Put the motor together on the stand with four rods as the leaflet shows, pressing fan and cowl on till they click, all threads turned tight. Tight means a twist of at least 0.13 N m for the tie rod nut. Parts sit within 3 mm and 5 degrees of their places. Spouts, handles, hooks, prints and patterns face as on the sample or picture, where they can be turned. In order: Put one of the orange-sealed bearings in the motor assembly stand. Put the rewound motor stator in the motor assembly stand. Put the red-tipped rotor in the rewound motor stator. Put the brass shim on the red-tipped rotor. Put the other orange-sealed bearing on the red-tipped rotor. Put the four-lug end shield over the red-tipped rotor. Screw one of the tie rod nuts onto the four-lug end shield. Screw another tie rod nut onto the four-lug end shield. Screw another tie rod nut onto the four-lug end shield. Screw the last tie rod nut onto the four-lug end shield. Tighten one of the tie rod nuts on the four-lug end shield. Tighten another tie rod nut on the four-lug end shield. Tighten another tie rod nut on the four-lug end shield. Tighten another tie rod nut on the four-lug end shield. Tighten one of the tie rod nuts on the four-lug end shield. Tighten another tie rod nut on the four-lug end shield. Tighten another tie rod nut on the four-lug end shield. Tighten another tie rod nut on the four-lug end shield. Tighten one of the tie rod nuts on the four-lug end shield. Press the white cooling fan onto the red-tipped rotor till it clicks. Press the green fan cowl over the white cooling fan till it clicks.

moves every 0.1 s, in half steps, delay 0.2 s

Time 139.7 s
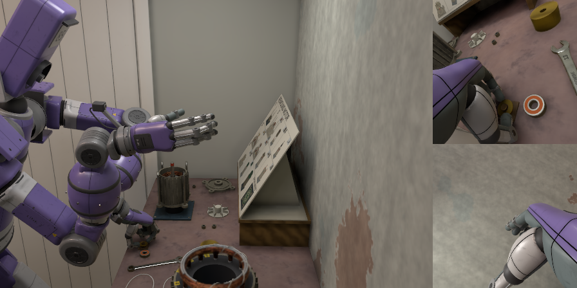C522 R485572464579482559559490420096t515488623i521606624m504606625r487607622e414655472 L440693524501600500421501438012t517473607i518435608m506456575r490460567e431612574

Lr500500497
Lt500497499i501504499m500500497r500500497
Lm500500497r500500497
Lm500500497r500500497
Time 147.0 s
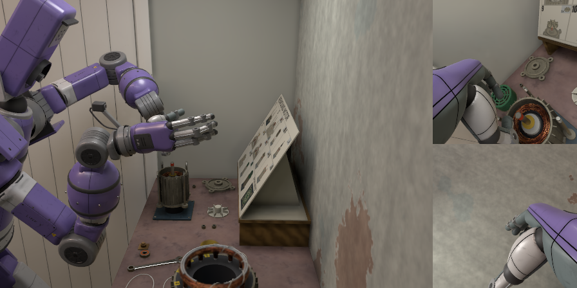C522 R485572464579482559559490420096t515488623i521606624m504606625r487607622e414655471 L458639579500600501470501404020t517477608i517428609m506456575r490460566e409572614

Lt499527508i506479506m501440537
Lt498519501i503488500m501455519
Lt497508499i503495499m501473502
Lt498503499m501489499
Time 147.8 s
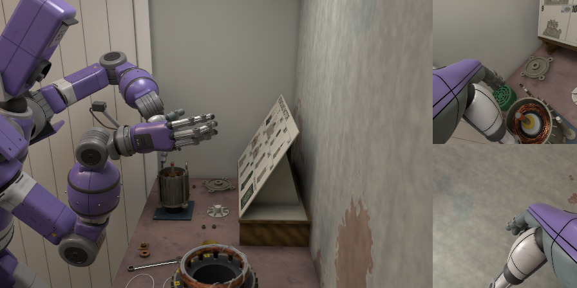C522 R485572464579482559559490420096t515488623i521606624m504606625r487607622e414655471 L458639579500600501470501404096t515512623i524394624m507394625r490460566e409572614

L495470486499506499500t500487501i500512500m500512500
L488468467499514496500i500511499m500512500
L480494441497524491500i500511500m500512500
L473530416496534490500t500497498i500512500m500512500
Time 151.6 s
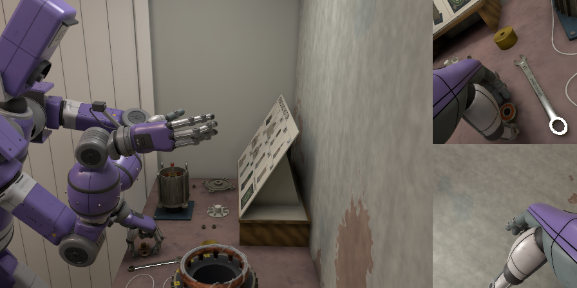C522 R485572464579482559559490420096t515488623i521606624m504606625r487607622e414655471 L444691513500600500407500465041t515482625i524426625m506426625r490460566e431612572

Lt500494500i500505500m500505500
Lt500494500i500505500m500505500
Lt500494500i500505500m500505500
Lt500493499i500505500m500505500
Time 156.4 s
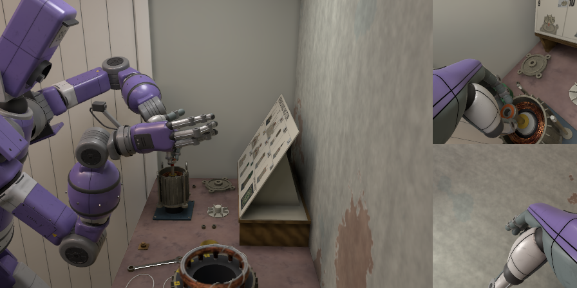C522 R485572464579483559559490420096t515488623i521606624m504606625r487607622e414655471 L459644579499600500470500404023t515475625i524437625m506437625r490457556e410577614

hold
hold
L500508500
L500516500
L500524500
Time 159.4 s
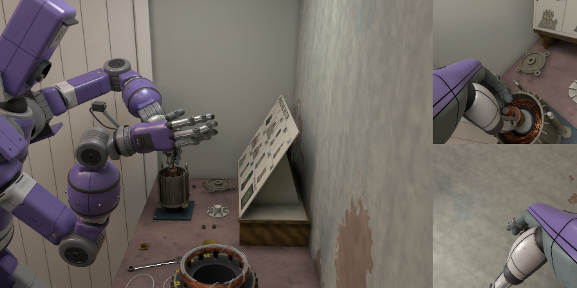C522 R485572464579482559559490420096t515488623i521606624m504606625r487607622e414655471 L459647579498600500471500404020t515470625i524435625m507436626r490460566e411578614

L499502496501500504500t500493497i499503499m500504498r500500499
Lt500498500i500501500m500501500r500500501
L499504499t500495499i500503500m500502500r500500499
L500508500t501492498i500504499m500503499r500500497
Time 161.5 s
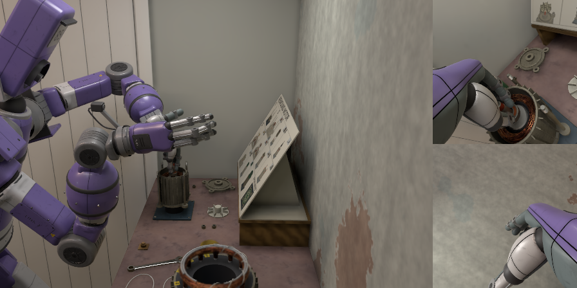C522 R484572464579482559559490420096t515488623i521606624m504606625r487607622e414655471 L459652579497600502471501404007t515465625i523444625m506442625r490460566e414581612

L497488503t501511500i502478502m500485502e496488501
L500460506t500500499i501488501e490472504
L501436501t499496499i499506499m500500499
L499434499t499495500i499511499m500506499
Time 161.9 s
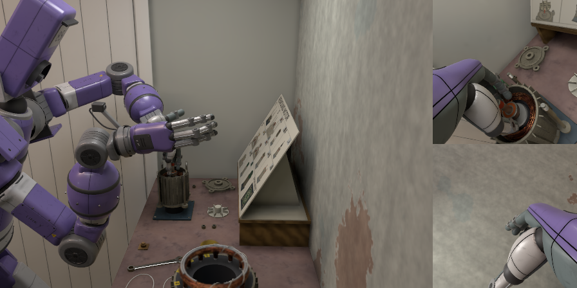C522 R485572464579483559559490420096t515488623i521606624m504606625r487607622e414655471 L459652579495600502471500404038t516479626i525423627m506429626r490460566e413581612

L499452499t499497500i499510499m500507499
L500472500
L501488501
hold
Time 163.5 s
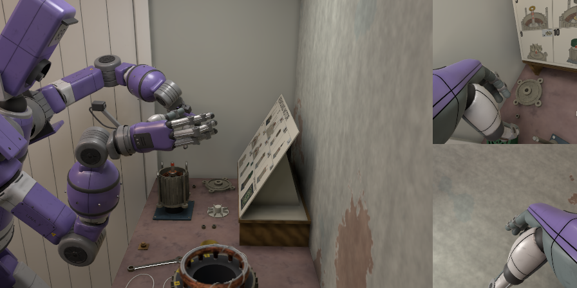C522 R485572464579483559559490420096t515488623i521606624m504606625r487607622e414655471 L476636600496600501439498420045t515483625i524424626m506423626r490460566e401576622

L568506587499542496500
L566524581499546496500
L556550571500546497500
L542572553500544497500
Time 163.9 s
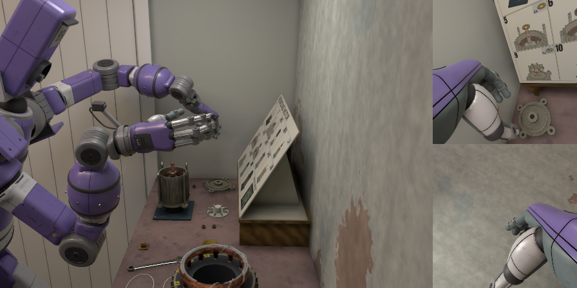C522 R485572464579482559559490420096t515488623i521606624m504606625r487607622e414655471 L491637618498600500417499444045t515483625i524424626m506423626r490460566e398580625

L525594532499540499500
L511602512499532499500e510548496
L504594502500524497500e511538495
L501572499500518497500
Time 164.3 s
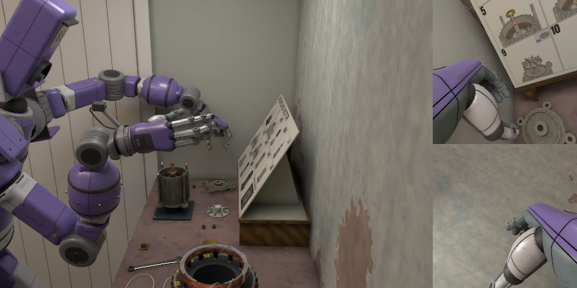C522 R485572464579483559559490420096t515488623i521606624m504606625r487607622e414655471 L498653628498600500404499472045t515483625i524423626m506423626r490460566e401590625

L499552499499514499500
L500530500499508499500
L500514500
hold
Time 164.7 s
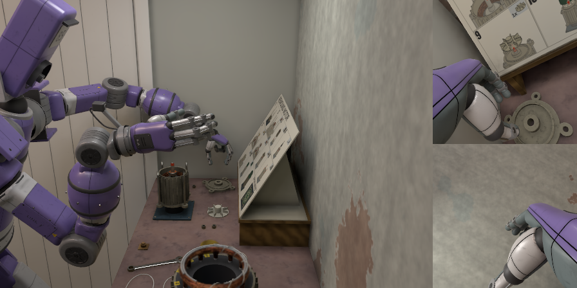C522 R485572464579483559559490420096t515488623i521606624m504606625r487607622e414655471 L498667628500600500401500484045t515483625i524423626m506423626r490460566e403597624

hold
L500502500
L500504500
L500512497
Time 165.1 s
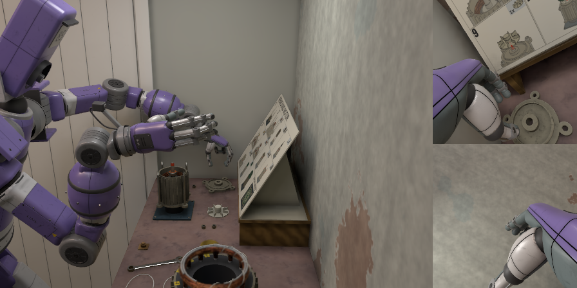C522 R485572464579482559559490420096t515488623i521606624m504606625r487607622e414655471 L498668628500600500401500485045t515483625i524423626m506423626r490460566e403598624

L499524496
L499546493
L502562490
L500564492
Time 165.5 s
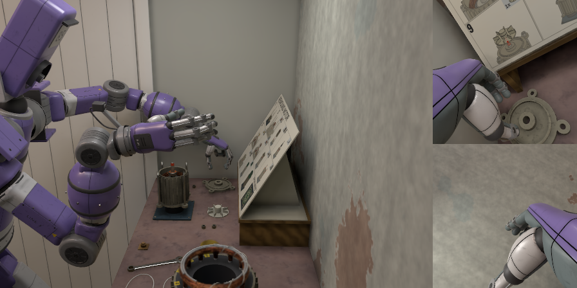C522 R485572464579482559559490420096t515488623i521606624m504606625r487607622e414655471 L498672628500600500401500484045t515483625i524423626m506423626r490460566e404599623

L499552496
L499540499
L499528501
L500516500
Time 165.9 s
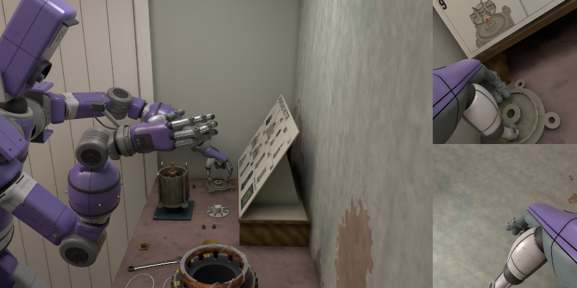C522 R485572464579483559559490420096t515488623i521606624m504606625r487607622e414655471 L498685626500600500401500485045t515483625i524424626m506423626r490460566e406606620

hold
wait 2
Lt501493500i500506500m500505500
hold
Li500506500m500505500
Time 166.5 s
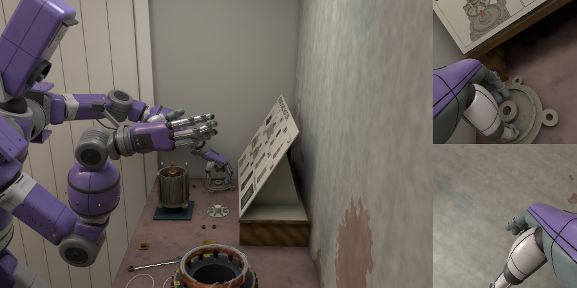C522 R485572464579482559559490420096t515488623i521606624m504606625r487607622e414655471 L498687626500600500401500484045t514484625i524424626m506423625r490460566e407608619

Lt500493500i500506500m500505500
Li500506500m500505500
Lt500493500i500506500m500505500
Lt500492499i500501499m500501499
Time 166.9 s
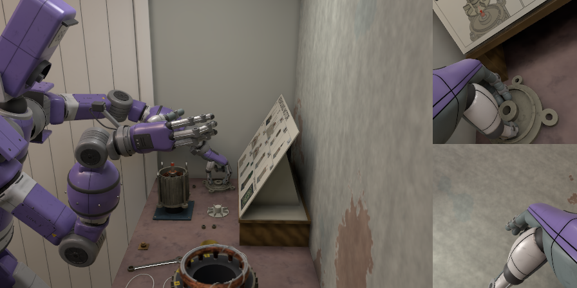C522 R485572464579482559559490420096t515488623i521606624m504606625r487607622e414655471 L498687626500600500401500484035t515480625i524431626m506429625r490460566e407608619

Lt500492499
Lt501492498i499506499m500504499
Lt501486497i499511498m500508498r500500497
Lt502479494i498514497m500512497
Lt502478493i498513496m499511496r500500497
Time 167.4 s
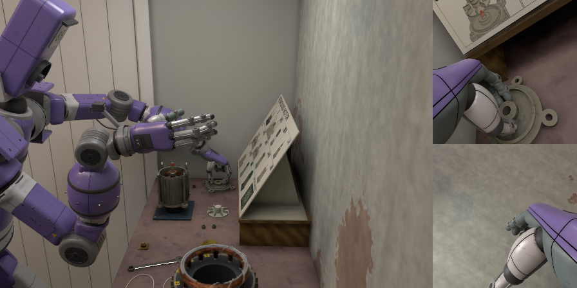C522 R485572464579482559559490420096t515488623i521606624m504606625r487607622e414655471 L498687626500600500401500484029t514476625i524432626m506431625r490460566e407608619

Lr500500497
hold
Lr500500497
hold
Lr500499497
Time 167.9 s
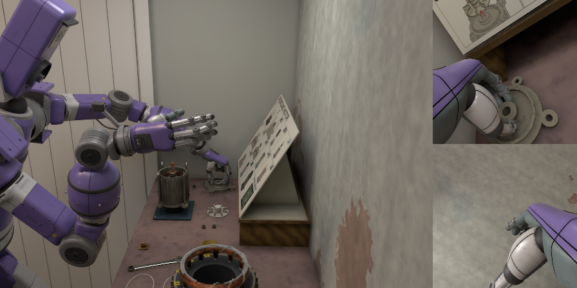C522 R485572464579482559559490420096t515488623i521606624m504606625r487607622e414655471 L498687626500600500401500485026t514475624i524435626m506434625r490460561e407608619

L499500501
L499492501
L499478501r500499498e500478506
L501460501500498500500
L501440499500496500500
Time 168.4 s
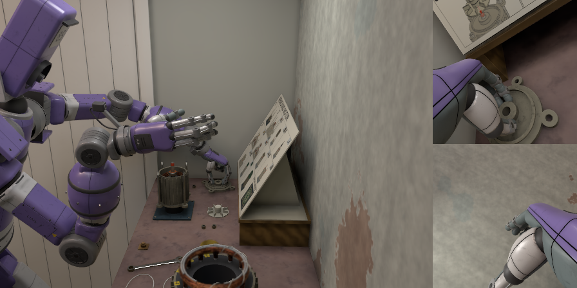C522 R485572464579483559559490420096t515488623i521606624m504606625r487607622e414655471 L498687626500600500401500485026t514475624i524435626m506434625r490459558e406608620

L499420499499492501500
L493404493499486501500
L482398478500480500500
L470400462500472500500
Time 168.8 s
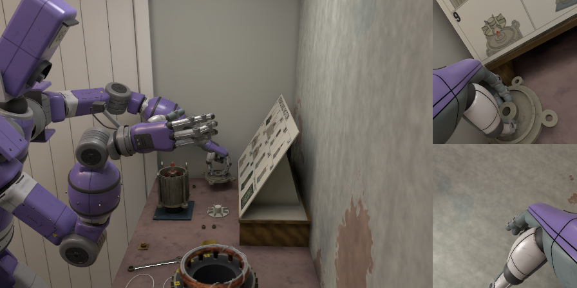C522 R485572464579482559559490420096t515488623i521606624m504606625r487607622e414655471 L498675626500600500402500481026t514475624i524435626m505434625r490458556e405600622

L457412449501466501500e473444515
L451418439501460501500
L447428435500460500500
L442430431500458500500
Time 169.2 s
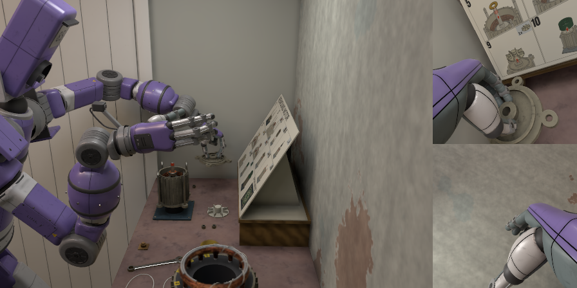C522 R485572464579482559559490420096t515488623i521606624m504606625r487607622e414655471 L492654619500600500407500462026t514475624i524435626m505434625r490458556e398589627

L440432428499458501500
L442434428500458503500
L442434428500458503500e522456474
L442436428500458503500e525452468
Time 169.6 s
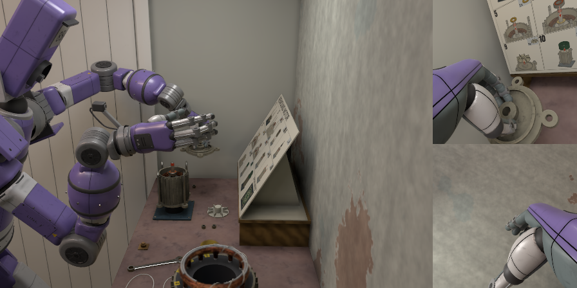C522 R485572464579482559559490420096t515488623i521606624m504606625r487607622e414655471 L480639605501600500423501436026t514475624i524435626m505434625r490458556e396581627

L438440426500456503500
L440460428500452503500
L445494431500450503500e542464449
L459532448500458503500e539478454
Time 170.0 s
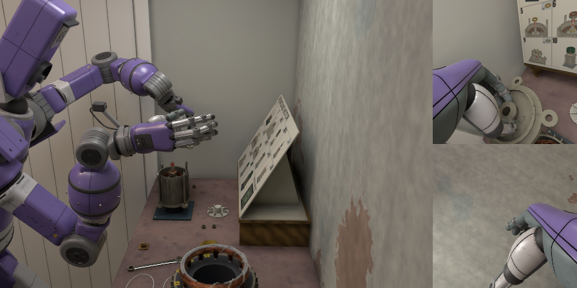C522 R485572464579483559559490419096t515488623i521606624m504606625r487607622e415655471 L468626590501600500447501415026t514475624i524435626m505434625r490458556e400572621

L479556473500472503500e532500470
L493562493500484503500
L500542500499492501500
L500524500499496501500
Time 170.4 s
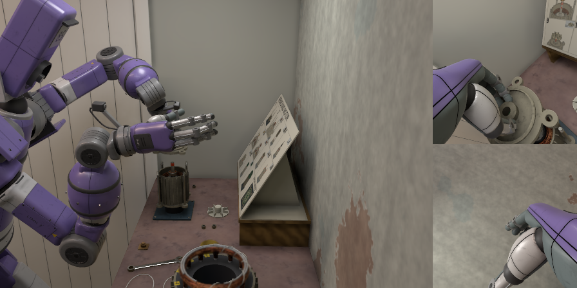C522 R485572464579482559558490419096t515488623i521606624m504606625r487607622e414655471 L459631579500600501474501403026t514475624i524435626m505434625r490458556e408569613

hold
hold
hold
L500506500501500499500
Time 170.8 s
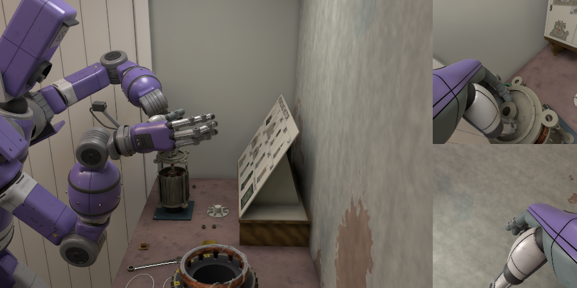C522 R485572464579483559559490420096t515488623i521606624m504606625r487607622e414655471 L459637579500600500479500402026t514475624i524435626m505434625r490458556e410571612

L500512500
L500518497501500499500
L500518497
L500516500
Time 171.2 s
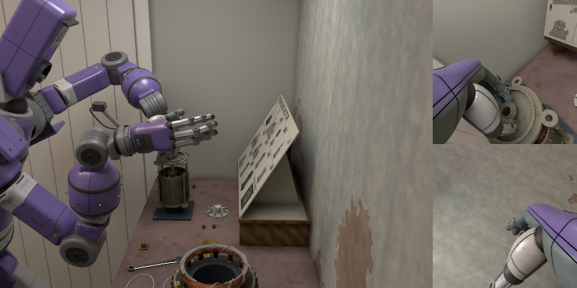C522 R485572464579483559559490420096t515488623i521606624m504606625r487607622e414655471 L459639579500600501479501402026t514475624i524435626m505434625r490458556e410572612

L500514500
L500514500
L500514500
L500514500
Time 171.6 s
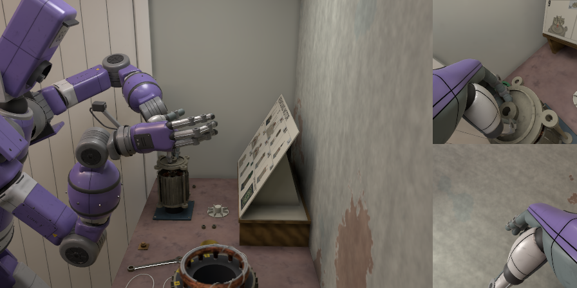C522 R485572464579483559559490420096t515488623i521606624m504606625r487607622e414655471 L459643579501600501479501402026t514475624i524435626m505434625r490458556e412574612

L500514500
L500514500
L500514500
L499514499
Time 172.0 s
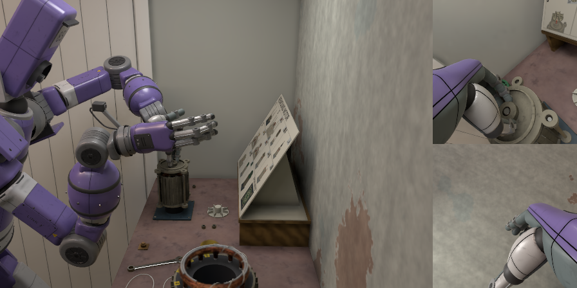C522 R485572464579483559559490420096t515488623i521606624m504606625r487607622e414655471 L459646579501600501479501402026t514475624i524435626m505434625r490458556e412576612

L499512499e501500499
L500508500e501498499
Le499500501
hold
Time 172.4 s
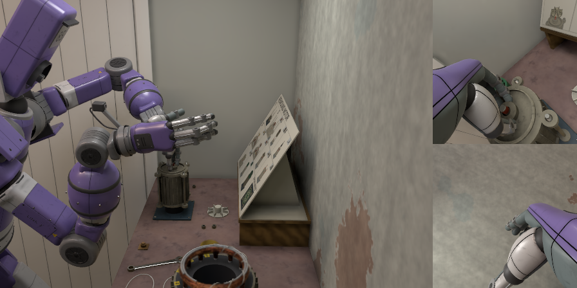C522 R485572464579482559559490419096t515488623i521606624m504606625r487607622e414655471 L459649579501600501479501402026t514475624i524435626m505434625r490458556e413577611

L499502501500500500500
hold
Lt502475493i498514496m501511496r500499500
L500506500t503469489i497517494m500514494
L500512500t503468489i497518494
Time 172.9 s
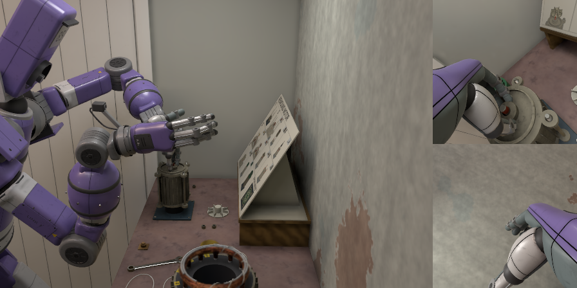C522 R485572464579483559559490420096t515488623i521606624m504606625r487607622e414655471 L459649579501600501478501402026t514475624i524435626m505434625r490458556e413577611

L500518500
L499522501
L499526501
L499522501t505467488i498517494
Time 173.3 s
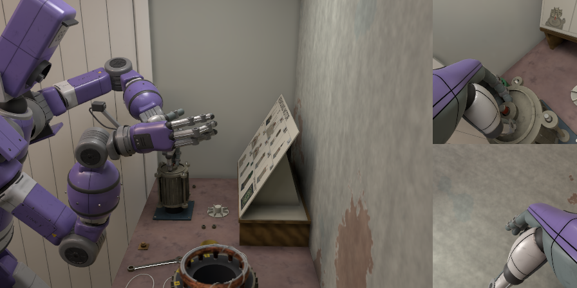C522 R485572464579482559559490419096t515488623i521606624m504606625r487607622e414655471 L459649579502600501479502402026t514475624i523435625m506434625r490457556e413577611

L499518501
L499512501
L499506501
L499500501
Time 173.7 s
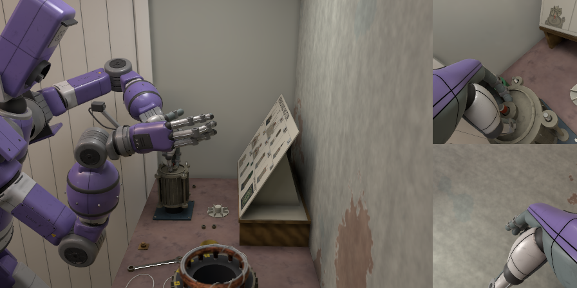C522 R485572464579482559559490419096t515488623i521606624m504606625r487607622e414655471 L459650579502600500479501402025t514475624i524435625m506434625r490457556e413578612

hold
L500500500
hold
hold
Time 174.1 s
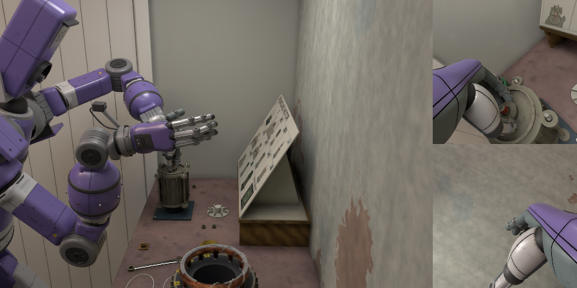C522 R485572464579482559559490420096t515488623i521606624m504606625r487607622e414655471 L459650579501600501479501402025t514475624i524435625m506434625r490457556e413578612

Lt502483496i499509498m500507498
Lt500499500i500501500m500501500
L500498500t500501500i500499500m500499500
Lt500501500i500498500m500499500
L500488500t500501500i500498500m500498500
L500476500t500502500i500497500m500497500
L500460500t500505500i499493500m500493500r500502504e492476500
L500448500t501503500m500496500r500501505e487468501
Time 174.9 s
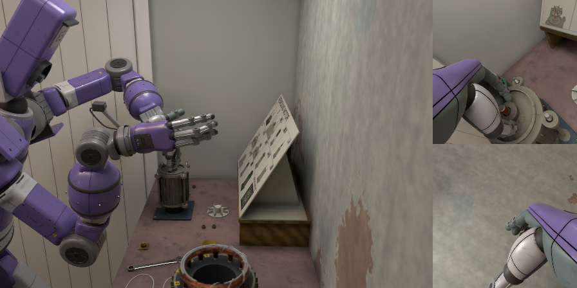C522 R485572464579483559559490420096t515488623i521606624m504606625r487607622e414655471 L459649579501600501479501402031t514478625i525432626m506431625r490457556e413578612

L500454500i499496500r500501505
L500470500r500501505
L500484500r500501505
Lt500499500r500501504
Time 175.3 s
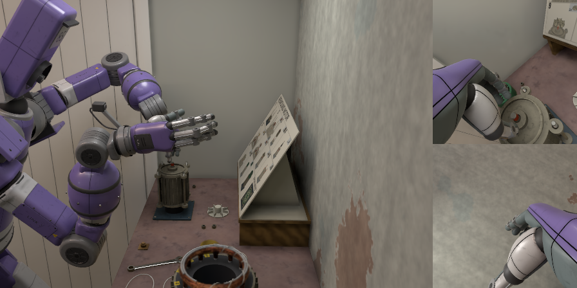C522 R485572464579483559559490420096t515488623i521606624m504606625r487607622e415655471 L459640579501600501478501402040t515481625i524426626m506426625r490458561e411572612

hold
hold
Lt500501500i500499500
Lt500508501i499491501m500510495
Lt500519501i496480501m499525477
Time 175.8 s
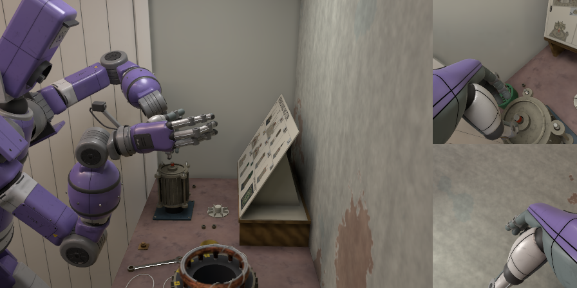C522 R485572464579482559559490420096t515488623i521606624m504606625r487607622e415655471 L459638579501600501479501402039t515480625i523426626m506426625r490460566e410572612

Lt500527499i493474498m500527462
Lt500524497i494479496m501517459
Li495488497m501505474
Li498495499
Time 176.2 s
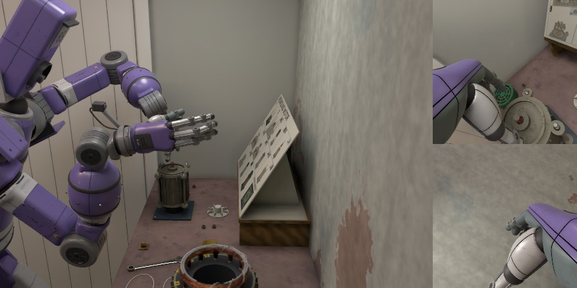C522 R485572464579482559559490420096t515488623i521606624m504606625r487607622e415655471 L459638579501600501479501402059t515502625i518402626m505454594r490460566e410572612

Lm500501495
hold
hold
L509504492t500489501i500504501
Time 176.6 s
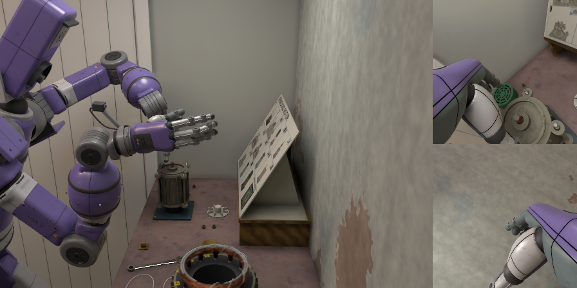C522 R485572464579482559559490420096t515488623i521606624m504606625r487607622e415655471 L459638579501600501479501402071t515512623i515395624m506456575r490460566e410572612

L517508481500502500500t500484501i500510501
L534514463t500484498i500512501
L548518446499504501500t500487491i500509499
L563526429499506501500t501487484i500509491
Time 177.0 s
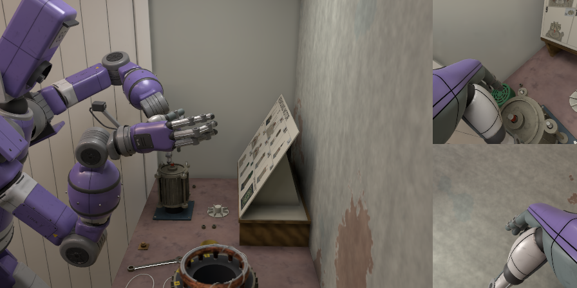C522 R485572464579483559559490419096t515488623i521606624m504606625r487607622e415655471 L462639576501600501478501403054t515500624i515404626m506457574r490460566e412572610

L571534421500506500500t501491486i500511484e556518417
L568548424499506499500t501490491i501511484e550530414
L561566431499508499500t501489496i501510490e543544420
L545590449499508499500t500493499i501510497e533556439
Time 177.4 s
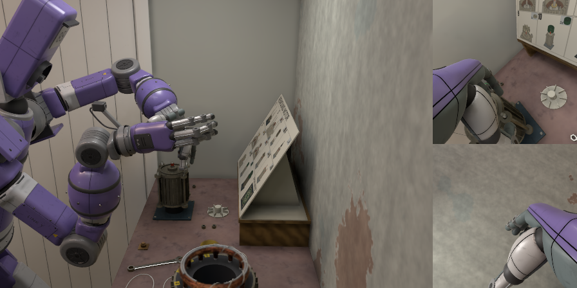C522 R485572464579483559558490419096t515488623i521606624m504606625r487607622e415655471 L476645561500600501474501403031t516484608i515419614m506457574r490460566e423576595

L523606472i501506499e522564460
L512602489499504499500i501505500e513560476
L503584497t500501500i500505500e506548489
L499560501t501500500i500504500
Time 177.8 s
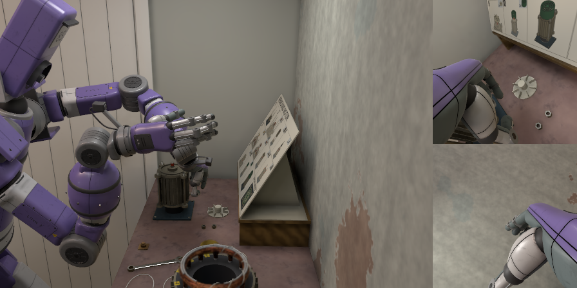C522 R485572464579483559558490419096t515488623i521606624m504606625r487607622e414655471 L484665552499600500470500405018t516476607i517430608m506457574r490460566e431587581

L499536501500502497500t501497500
L500516500t501496500
Lt500497499i501504499r500500499
L500500500t500499500i500501500r500501500
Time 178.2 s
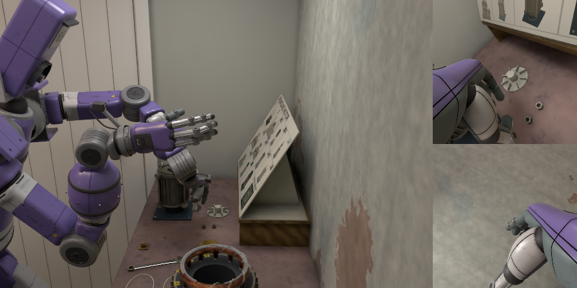C522 R485572464579482559559490420096t515488623i521606624m504606625r487607622e414655471 L484676552500600500469500405015t517475607i517433608m506457574r490460566e432595579

Lt500498499i500503499r500500499
L501502501t500499500i499499500r500500501
L503512500i500499500
L504524499e502524493
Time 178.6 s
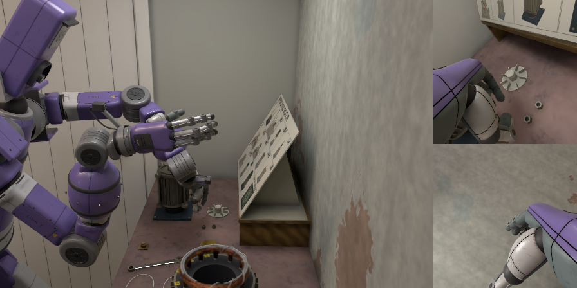C522 R485572464579482559559490420096t515488623i521606624m504606625r487607622e414655471 L484676552501600500469500405011t517472606i518436607m506457574r490460565e432595579

L506544497500498503500e500546489
L506562497
L504564499
L504552499
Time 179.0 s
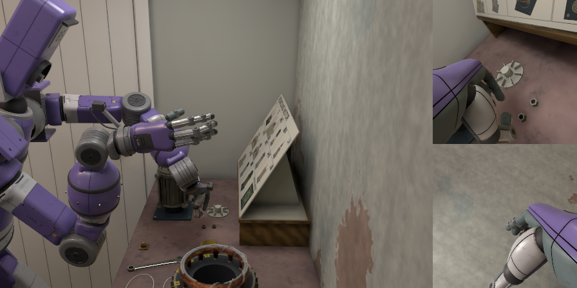C522 R485572464579482559559490419096t515488623i521606624m504606625r487607622e414655471 L485683551499600500469500405011t517472606i518434608m506457574r490460566e432601578

L501540499
L500530500
hold
L500504500
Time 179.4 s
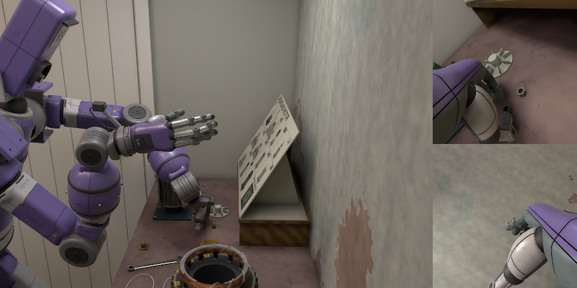C522 R485572464579483559559490419096t515488623i521606624m504606625r487607622e414655471 L485694551499600500469500405011t517472606i518434608m506457574r490460566e432609574

hold
hold
Lt500495500i500505500
hold
hold
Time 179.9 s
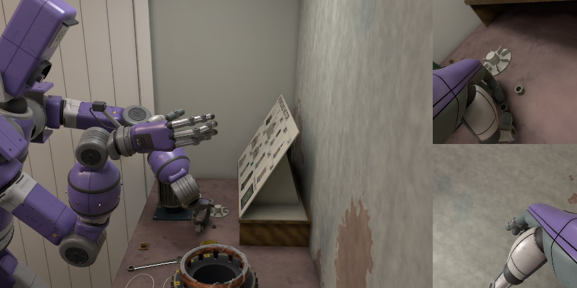C522 R485572464579482559559490420096t515488623i521606624m504606625r487607622e414655471 L485695551499600500469500405011t517472606i518434608m506457574r490460566e431611574

Li500505500
Lt500499500i500505500
Lt500498500i500505500
Lt501500500i500501500
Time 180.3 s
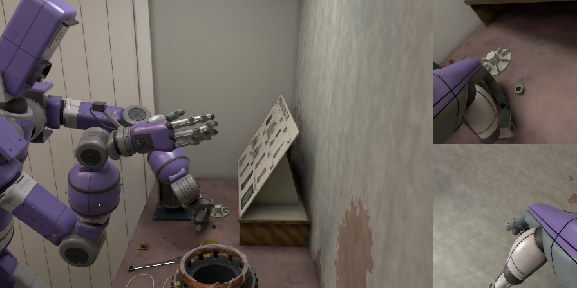C522 R485572464579482559559490420096t515488623i521606624m504606625r487607622e414655471 L485695551499600500469500405003t517467606i518440608m506457574r490460566e431611574

Lt501499498i501502498r500500499
Lt501496497i501505497m500500497r500500497
Lt500494497i501506496
Lt500495498m500500497r500500497
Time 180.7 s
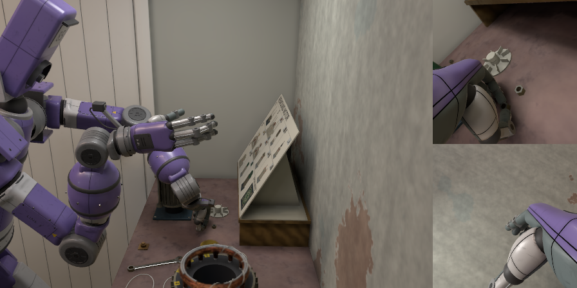C522 R485572464579482559559490420096t515488623i521606624m504606625r487607622e414655471 L485695551499600500469500405002t518467606i519442608m506457574r490460566e431611574

Lt500494498i501507497m500500497r500500497
Lm500500497r500500497
Lm500500497r500500497
Lm500500497r500500497
